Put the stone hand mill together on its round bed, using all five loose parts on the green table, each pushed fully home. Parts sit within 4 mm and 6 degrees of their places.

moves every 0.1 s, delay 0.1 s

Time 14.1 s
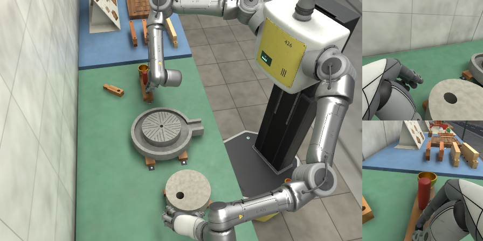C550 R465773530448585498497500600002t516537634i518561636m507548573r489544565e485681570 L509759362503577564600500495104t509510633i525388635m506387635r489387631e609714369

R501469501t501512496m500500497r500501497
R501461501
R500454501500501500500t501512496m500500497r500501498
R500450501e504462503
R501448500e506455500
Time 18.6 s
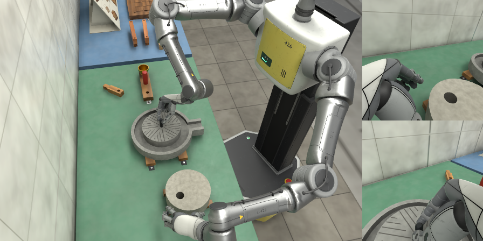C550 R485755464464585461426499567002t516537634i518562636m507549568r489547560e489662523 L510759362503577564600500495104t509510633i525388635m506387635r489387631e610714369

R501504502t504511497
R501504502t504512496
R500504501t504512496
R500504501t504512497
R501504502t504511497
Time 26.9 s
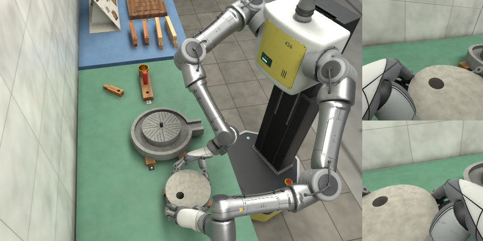C550 R515772400483577439404500526104t507479629i520622631m505615635r489613632e514683483 L511771372502577564600499498104t508519630i519380632m505385635r489387631e617723370

Rt504527508i509477507 Lt503478507i511519507m502503501
R498496490t504529508i509476507m502495501 L500499517t503476507i511521507
R498491489t504532508 L500494518501502501500t503475507i512523507m502504501
R498483489499498501500t505533509m502494501 L501487518t504472508i511525508m502504501
R497473489499497501500t505534509m503494501 L501476518500501502500t504471508i511526508m502505501
R498463490499497501500i509476507 L502466519500500502500t504469508i511529508
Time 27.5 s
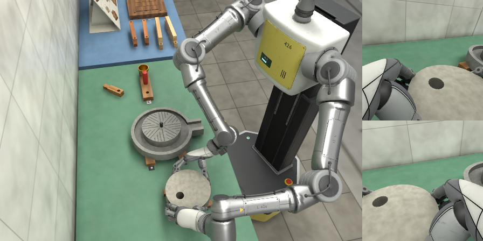C550 R515771400484577439403500526104t507480629i520621631m505615635r489613632e514682483 L511770372502576564600499498104t508518630i520379631m506385635r489387631e618722370

R499455491499497501500i510475508m503492501 L503459521500500501500t504469508i512531509m502507501
R497451493499496501500t505534509m503491501 L503456522500499501500t504468508i510532509
R492448497499493501500i511475508 L501454526500497501500i510533508
R488452505499490500500i511474508m503490501 L498457534500494501500i510535508m502507501
R483463517500487500500i511474508m503489501 L495467547500491501500m502508501e510491495
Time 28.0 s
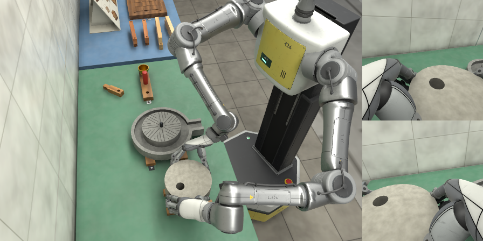C550 R514753402488577437402500519104t508480629i521623630m506616635r489613632e508667489 L512752373496577564600499507104t508518630i522380631m507385635r489387631e625715365

R479474527500484501500i512474508m503488501 L494479558499489501500i510536508e508498498
R478483532500483501500 L493489563500488501500i510536508m501507500e503510503
R479489532500482501500i512474507m503487501 L492494565500488501500i510536508e495521509
R480491531500482501500i513473507 L491495565500488501500t504468508m500507500e487530515
R481491530500481501500m502486501 L491495565500488502500i510536507
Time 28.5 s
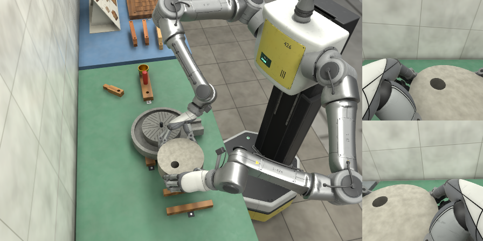C550 R503745421505577436400501493104t508480629i523623630m507616635r489613632e493655515 L508744393479577560594499534104t508519629i524381632m508388635r489387631e632717365

R482491530499481501500 L490494566500489502500
R483490531499481501500i512473508m502485502 L489494566500489501500m500505501
R484490531500481501500t505535509 L488493567500489501500
R486491531500481501500i512473508m502484502e499493543 L488493566500489502500m499504501
R488492530500481500500e500499542 L488493565499489502500
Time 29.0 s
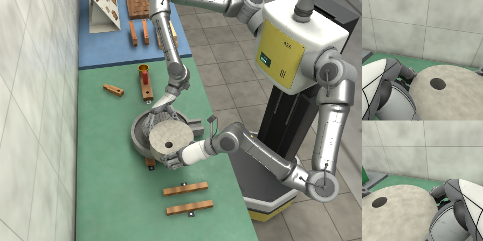C550 R490745443524577440407501464104t508480629i526623630m507615635r489613632e487651547 L503745418462577551579499561104t508519629i524382633m507389635r489387631e622737378

R489492528500481500500m501484501e503493530 L487493563499489501500
R492492525499481500500m501484501e506483513 L486491559500490501500m500503501
R495492521499482500500i508474507m501484501e506478497 L487492554500492501500t505467508m500502501
R500491515500485501500m501483501 L489492546499494501500t505466508i510536507
R503490510500487501500i508474507m501483501 L490491539499495501500m500501500
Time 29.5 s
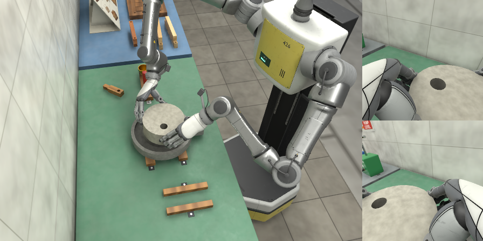C550 R478746464539576449420501440104t507480629i528622631m507614635r489613632e488649568 L498746443449577538559499581104t508519629i524382633m506389636r489387631e603751400

R506492505500488500500t505536509i507474507 L492491532500497501500t505465508i510536507
R509492501500490500500m501483501 L492492526500499501500m501500500
Rm501482501 L493492518499502501500
Ri507474507 Lm501500500
R516491489i506474508
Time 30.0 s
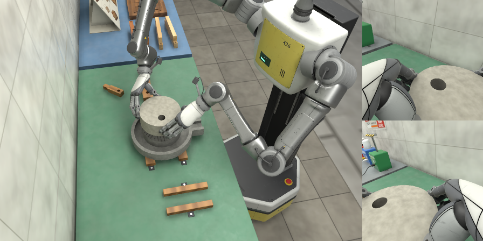C550 R474746472545576454428500431104t508480629i528623631m506614635r489613632e490644567 L496745453445577532549499587104t508520629i524382633m506389636r489387631e595753412

Rm502481501 L496492510i510536507m500499500
hold
Li510537507
Ri506474508 Lm500499500
Rm503481501
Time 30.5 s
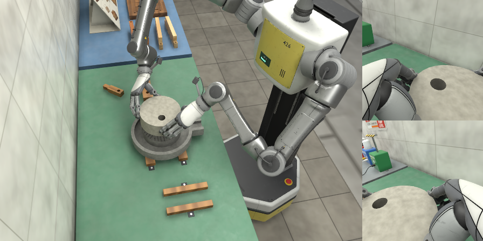C550 R474745472545576453428500431104t507480629i527623630m506614635r489613632e490644567 L496745453445577532549499587104t508520629i524382633m507388636r489387631e595753412

R516492489i505474508
R516494490 L496494510
R516496490500496499500m503480501 L496496510499504500500i510538506
R516497490 L495496510e490493498
R516497490i505474508 L495496510
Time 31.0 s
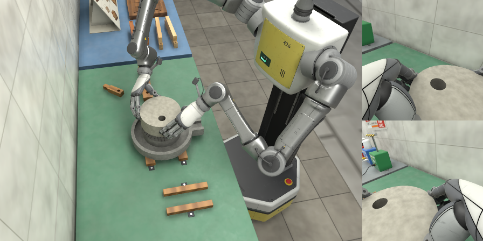C550 R474747472545576453428500431104t507479629i527623631m505614635r489613632e490645567 L496747453446577532549498587104t508519629i524383633m507387636r489387631e595753412

R516497490500497499500i504474508 L496496510498504500500
R517498491m504480501 L496496510
R516498491 L496496510499504501500
R516498490500496499500m504479501 L495497510
R515498489 L495498509
